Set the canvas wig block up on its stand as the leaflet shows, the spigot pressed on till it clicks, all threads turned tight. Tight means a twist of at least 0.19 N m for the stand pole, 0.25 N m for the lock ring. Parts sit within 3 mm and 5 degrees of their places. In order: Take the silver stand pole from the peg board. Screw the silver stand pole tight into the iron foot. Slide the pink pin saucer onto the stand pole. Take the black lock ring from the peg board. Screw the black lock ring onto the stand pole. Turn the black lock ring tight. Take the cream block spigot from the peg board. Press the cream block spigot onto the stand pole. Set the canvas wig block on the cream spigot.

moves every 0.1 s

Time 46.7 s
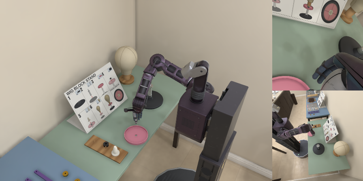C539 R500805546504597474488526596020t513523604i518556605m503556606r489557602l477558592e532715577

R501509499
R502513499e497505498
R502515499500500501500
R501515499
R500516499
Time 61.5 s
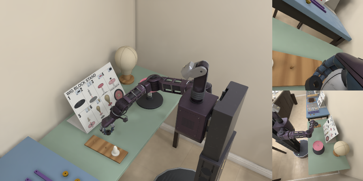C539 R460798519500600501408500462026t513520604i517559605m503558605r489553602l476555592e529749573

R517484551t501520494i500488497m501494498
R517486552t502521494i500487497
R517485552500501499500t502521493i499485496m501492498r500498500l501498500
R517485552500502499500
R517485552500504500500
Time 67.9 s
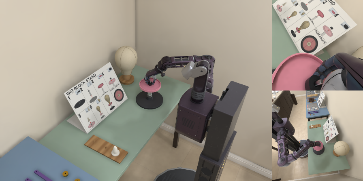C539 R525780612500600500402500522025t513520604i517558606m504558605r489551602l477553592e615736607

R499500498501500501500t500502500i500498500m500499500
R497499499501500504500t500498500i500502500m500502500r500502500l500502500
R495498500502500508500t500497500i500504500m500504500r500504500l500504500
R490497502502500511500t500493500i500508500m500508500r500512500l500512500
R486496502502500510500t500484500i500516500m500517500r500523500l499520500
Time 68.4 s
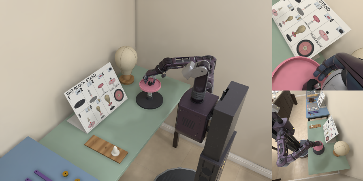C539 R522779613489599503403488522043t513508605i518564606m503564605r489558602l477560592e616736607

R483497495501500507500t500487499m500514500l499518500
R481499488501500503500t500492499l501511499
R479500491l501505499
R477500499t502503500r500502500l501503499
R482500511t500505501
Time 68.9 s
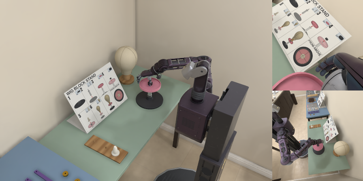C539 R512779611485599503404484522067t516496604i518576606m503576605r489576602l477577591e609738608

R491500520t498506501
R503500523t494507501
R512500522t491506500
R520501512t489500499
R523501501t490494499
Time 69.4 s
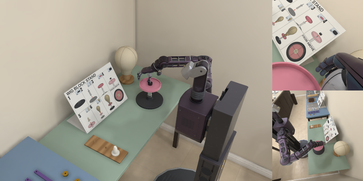C539 R516779619485599503404484522054t512510604i518576606m503576605r489576602l477578591e611737608

R519501486t493490499
R510500478t497492500
R497499476t501494500
R487499479t505497501
R480500487t509501501
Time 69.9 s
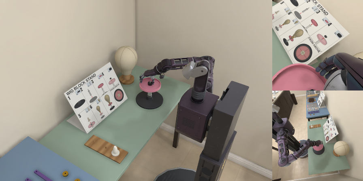C539 R518779611485599504404484522070t503494602i518576606m503576605r489576602l477578591e614737607

R477500497t512506502
R479500511t509511502
R487500521t503511501
R501500524t498511500
R512500522t494507500
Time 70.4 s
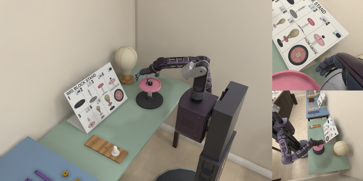C539 R511779616485599503404484522056t519507605i518576606m503576605r489576602l477578591e608738609

R520500511t493501500
R522500500t493494500
R517500487t496491500
R510500478t500489500
R499500475t503488500
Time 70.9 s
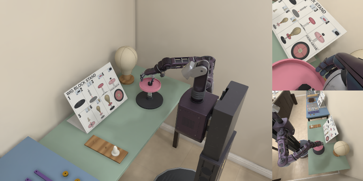C539 R520779614484599504404484521058t504505604i518576606m503576605r489576602l477578591e615737607

R489501478t508490500
R480500486t511497501e482500505
R476500497t512502501
R480500512t507506501
R490501521t502506500
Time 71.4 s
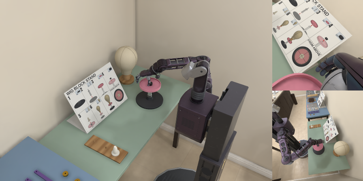C539 R511779612485599503404485521065t520498604i518576606m503576605r489576602l477578591e608738609

R502500523t498506500
R512500520t495504500
R520501512t493499500
R523501501t491494500
R519502487t490488500
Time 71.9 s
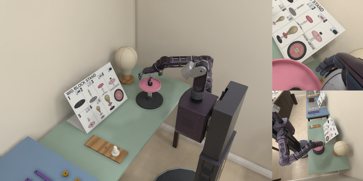C539 R516779619484599504404484522048t515516604i518576606m503576605r489576602l477578591e613737608

R512502477t494484500
R500501474t500484500
R489501476t507489500
R480500486t510495501
R477501497t513501502
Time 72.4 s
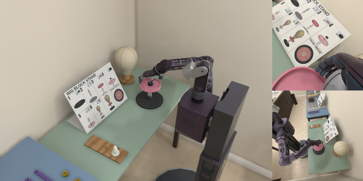C539 R515780610485599504404484521072t511491603i518576606m503576605r489576602l477578591e612738608

R480501510t509507502
R489501520t503511501
R501500524t498513501
R511500522t494511501
R520501513t490504500
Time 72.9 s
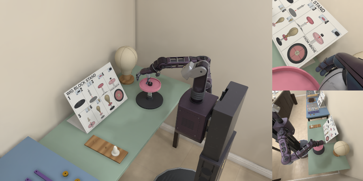C539 R513780618484599503404484522051t523512604i518576606m503576605r489576602l477578591e609738609

R523502501t490496500
R519502488t488490500
R512502478t492484500
R500501473t498482500
R489501475t506484500
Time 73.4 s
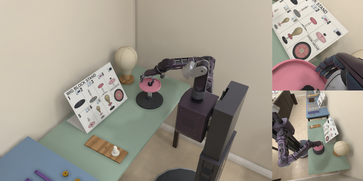C539 R519780613485599504404484522063t499500602i518576606m503576605r489576602l477578591e615737607

R481500484t512492501
R476501496t516500502
R478501510t515507502e482499504
R486501521t506511501
R500500525t500510501
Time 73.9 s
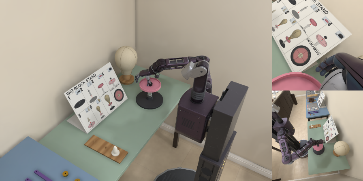C539 R510780615485599503404484522064t524499604i518576606m503576605r489576602l477578591e607738609

R512500523t496508501
R522501514t493503500
R526501502t492496500
R521501486t490490500
R514501476t493485500
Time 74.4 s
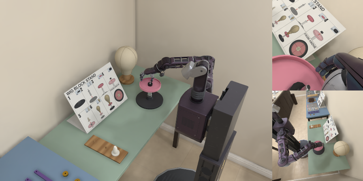C539 R520780617484599504404484522052t508511604i518576606m503576605r489576602l477578591e615737607

R506501479t498486500
R502500488t504490500
Rt505495500
Rt504502501
Rt503504501
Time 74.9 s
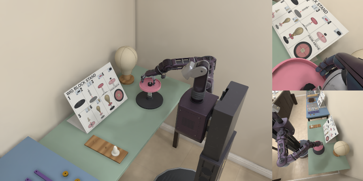C539 R521780613484599504404484521064t512499604i518576606m503576605r489576602l477578591e617737607

hold
R498499498t501503500
R492499492t501503500
R484499487t501504500
R478500490
R475499498t503509501
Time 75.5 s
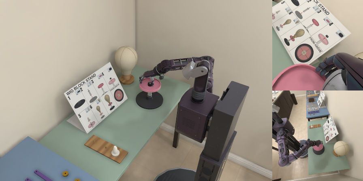C539 R517780610485599503404484522067t513497604i518576606m503576605r489576602l477578591e612738608

R480500512500500500500t501511501
R490500521t498508500
R503500523t496504500
R512500519t496500500
R518499508t498497500
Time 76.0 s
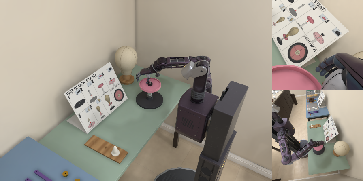C539 R512780618485599503404484522054t514509605i518576606m503576605r489576602l477578591e609738609

R520499498t499494500
R516499487
R511500480t502494500
R504500483t504496500
Rt509495500
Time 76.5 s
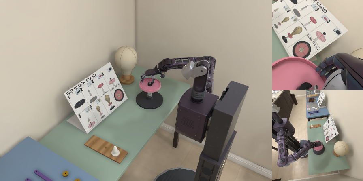C539 R520781615485599503404484521062t508501604i518576606m503576605r489576602l477578591e616737607

Rt508500500
Rt508502501
R499499498t506504501
R501500498500500497500
R504501496499500493500t501505500
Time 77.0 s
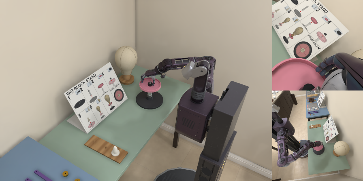C539 R521781614486599503403486521063t516500605i518576606m503576605r489576602l477578591e616737607

R507502495498500490500t498501500i500490500m500490500r500490500l500490501
R509502494497500489500t497506500i500498500m500498500r500495500l500495501
R508502495498500491500t498518499i500492499m500495499r500495500l500495500
Rt498505500i500497500m500495500r500495500l500497500
Rt499504500i500496500m500495500l500496500
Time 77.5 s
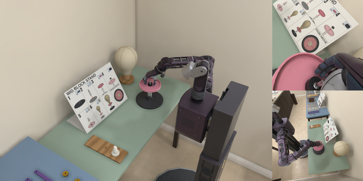C539 R524782612500600500402500522043t514513604i518568605m503570605r489569602l477570592e614737607

Rt499503500i500495500m500495500r500495500l500495500
Rt499504500i500495500m500495500r500495500l500496500
Ri500495500m500495500r500495500l500496500
Rt500504500i500495500m500495500r500494500l500496500
Rt500504500i500494500m500495500r500494500l500496500
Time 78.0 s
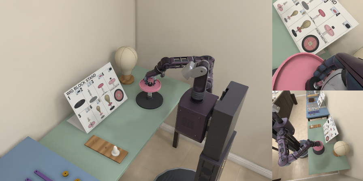C539 R524782612500600500402500522034t512515605i517562606m503562605r489561602l477563592e614737607

Rt500504500i500494500m500495500r500494500l500496500
Rt500505500i500494500m500495500r500494500l500495500
Rt500505499i500496499m500499499l500493500
R500500499500501500500t502523493i500488496m500495498
Rt504538483i499480492m500490496
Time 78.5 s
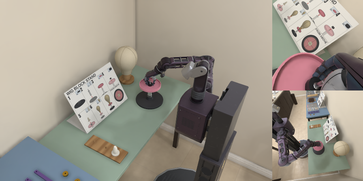C539 R524782612500600500402500522026t513519605i518557605m503558605r489553602l477555592e614737607

R500500499500501500500t506543477i499476490m500487495
R499499500500501500500t505541478
R499499500500504500500t506541477i499474489m501485494r500498500l500498500
R499499500500509500500t506541478i497475490
R499499501500514500500m501484494
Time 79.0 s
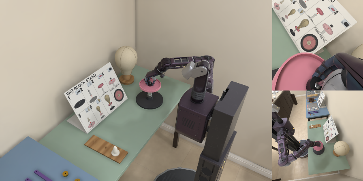C539 R524782611500600500404500528023t511522604i517556605m502559605r489552602l477553592e614737607

R499499501500518500500
R499499501500520500500
R499500501500521500500
R499500502500521500500t510541477r501493497e490499502
R500500502500521499500
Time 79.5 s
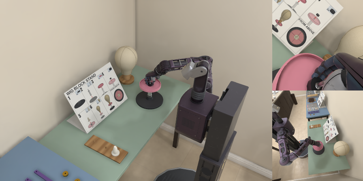C539 R524782611500600499418500557023t507522604i519554605m503559605r489552602l477552592e611737608

R500499502501517499500
R501499502501513500500t513542477i498478490m501483494r501494498
R500500500500499500500
Rt515543476
hold
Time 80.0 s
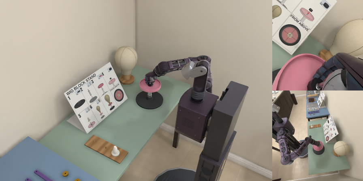C539 R523782611500600499424500565023t507521604i516555605m502559605r489551602l477552592e609737609

R501500500
hold
Rt512537482i501481492m501487495r501497499
R501500500500501500500t505515496i501492498m501495498r500499500
Rt500499500i499501500m500501500r500501500l500501500
Rt499497500i499503500m500503500r500503500l500503500
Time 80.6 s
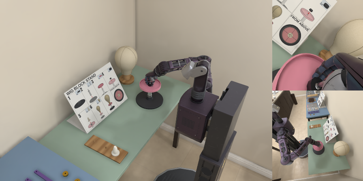C539 R524782611500600499423500564024t509521604i518555605m503559605r489551602l477552592e609737609

R500499500t500495500i499505500m499504500r500505500l500506500
R501494500t502489500i499511500m500510500r500511500l499514500
R500487499t503492500i500511500m501507500r500511500l500512500
R499476497500499500500t503496500i501506500m501502500r500510500l500509500
R497468494500497500500t502501500i501500500
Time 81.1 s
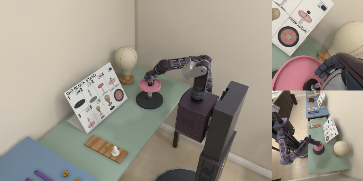C539 R524777611500600499424500565045t511510604i517568606m503568605r489563602l477566592e609736609

R494468485500493500500t502502500
R489475475500490500500e488490503
R484489463500487499500m500499500
R479501455500486500500
R477510449500485500500
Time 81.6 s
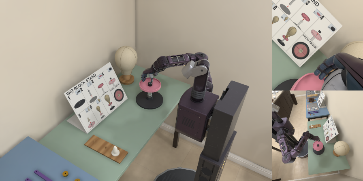C539 R518768597500600499413501550041t513512604i517566606m503566605r489566602l477567592e601733610

R477512448500485500500t500501501
R477513446500485500500
R477512447500485500500t500501500i500499500m500499500
R477513446500484500500
R477513448500485500500
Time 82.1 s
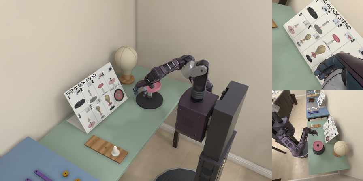C539 R507773574501600500404501528040t513513605i517566606m503565605r489566602l477567592e580737609

R477512447500485501500
R477512447500485500500r501499500l500499500
R478513447500485500500
R478512448500485501500
R478512448500487501500
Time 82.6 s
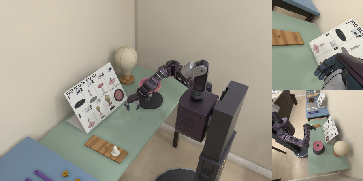C539 R494781545501600500400501499039t513513604i517565606m503565605r490565602l477567592e557742600

R477512447500489500500e453461473
R477512447500493500500e452458467
R477512449500496500500
R478513447
R478512448
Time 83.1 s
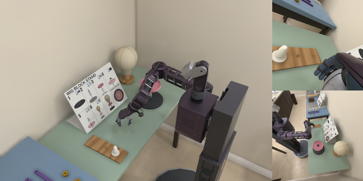C539 R484787521501600500401501487039t513513604i517565606m503565605r490565602l477567592e534735583

R477512448500500501500
R478513448
R481515455e480522457
R485515464e488526466
R490514476
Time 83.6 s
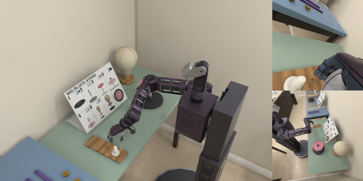C539 R472795495501600500401501487039t513513604i517565606m503565605r490565602l477567592e522744561

R494510487
R498506495
hold
hold
hold
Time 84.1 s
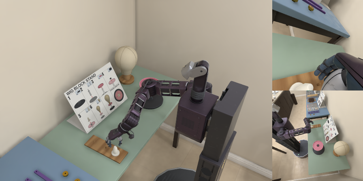C539 R471797492500600500401500487039t513513604i517565606m503565605r490565602l477567592e521746557

R500500500
R500502500
R500508500e502510500
R500514500e504518500
R500519500500499500500e505522499
R500521500e505522498
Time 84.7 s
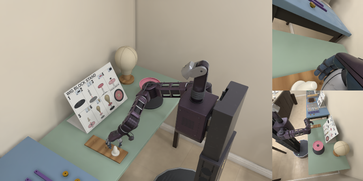C539 R470802492500600500401500486039t513513604i517565606m503565605r490565602l477567592e522752557

R500522500e507525497
R500521500t500505500i501494500m500495500r500495500l500496500e507524497
R501518499
R501513499i500494500m500495500r500495500
Rt500504500i500494500m500494500r500495500l500496500
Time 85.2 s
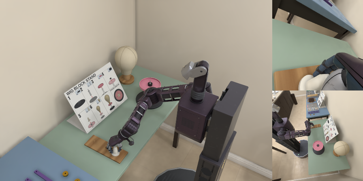C539 R470812492500600500401500486030t513518604i518560606m503560605r490560602l476563592e525761556

Rt500504500i500494500m500495500r500495500l500496500
R500500500i500494500m500494500r500495500l500496500
Rt500504500i500494500m500494500r500495500l500495500
Rt500504500m500494500r500495500l500494500
Rt500499500i500499499m500494499r500495500l501494500
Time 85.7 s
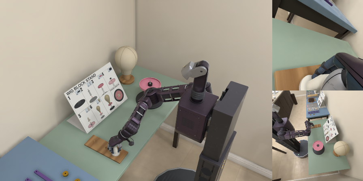C539 R470812492500600500401500486020t513521605i518553606m503552606r490553602l476556592e525761556

Rt500504499i500496499m500499499r500493500l501491500
Rt501511497i499493497m500499498
Rt501515496i499492498
Rt501513497m501498499
Rm501497499
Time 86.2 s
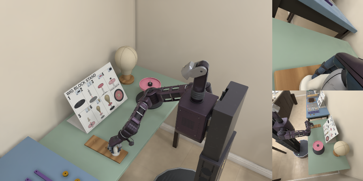C539 R470813492500600500401500486018t513522604i517553606m503552605r490546602l477548592e525761556

R501500500m501496499
Ri500491497
hold
R501500499
Rt501513497
R501499499
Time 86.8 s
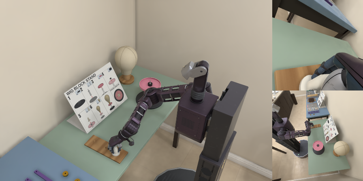C539 R470813492500600500401500486018t513522604i518552606m504552605r490546602l477547592e525761556

R501494500t501514496
R501488500500501500500t502514496i499491497
R501478505500503500500m500495498
R502470511500506500500t502514496i499490497
R504468524500511500500e499475519
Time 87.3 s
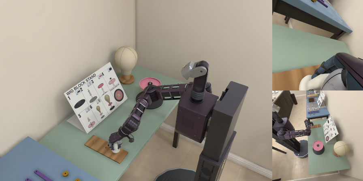C539 R471806493500600500401500488018t513522604i518552606m504552605r490546602l477547592e524757558

R506471536500515500500t501515496i499489497e501467525
R507477547501518500500t501516495e505460532
R509482552500519500500e509457533
R510485555500519500500i499489496e512454531
R509485557500520500500
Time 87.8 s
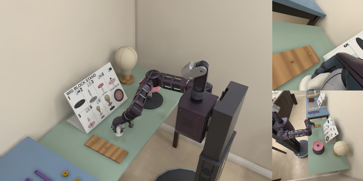C539 R475794517499600500402499520017t513523604i518553606m503552605r490546602l477547592e528738574

R509485556501520499500e518453525
R509485556501520499500e519446520
R509484556501519499500e520445514
R510485555500519499500e523458515
R513484555500520500500e525464514
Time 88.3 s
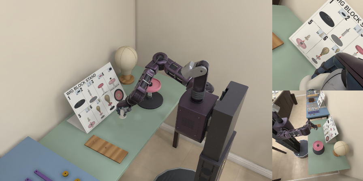C539 R479786546500600500414500551017t513523604i518553606m503552605r490546602l477547592e538715584

R517485553500520500500e526474515
R523484551501520500500e530481519
R528484548501519499500e533487521
R532485545501516499500e537490522
R534486543500513499500e541492522
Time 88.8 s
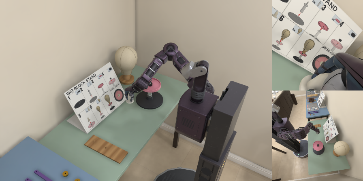C539 R492779572500600500436500577017t513523604i518553606m503552605r490546602l477547592e554705594

R536486543501508500500e547494522
R536485542501504500500
R535485542
R535485543500501499500
R536485543
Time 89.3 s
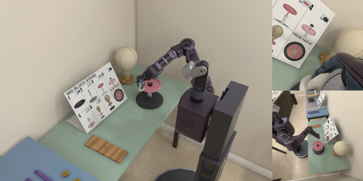C539 R508772592500600500442500581017t513523604i518553606m503552605r490546602l477547592e581705604

R535486542
R531491537
R525497530
R516502519
R508504510
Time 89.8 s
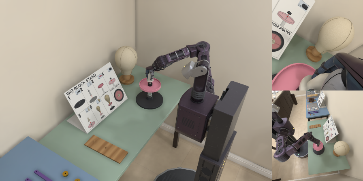C539 R524768612500600499442500582017t513523604i518553606m503552605r490546602l477547592e603712607

hold
R500501500
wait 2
R500499499
hold
R500500499501500501500
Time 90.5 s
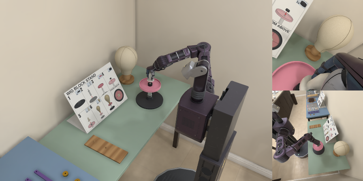C539 R525769613500600500443500582017t513523604i518553606m503552605r490546602l477547592e604713607

R499501498501500502500
R499503498501500503500
R499504498501500503500
R500506499
R500506499
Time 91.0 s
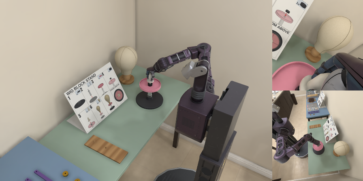C539 R524771613496600501442497582017t513523604i518553606m503552605r490546602l477547592e605714607

R500506499
R500506499e501509502
R500506499
R500505499
R500505499
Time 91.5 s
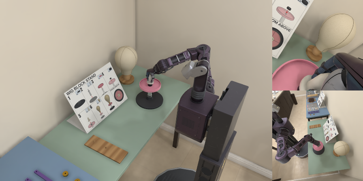C539 R524774613497600501443497582017t513523604i518553606m503552605r490546602l477547592e605717608

R500505499
R500504499
hold
hold
Rt502516495i499487496m500494498
R500502499t503525491i499483494m500492497
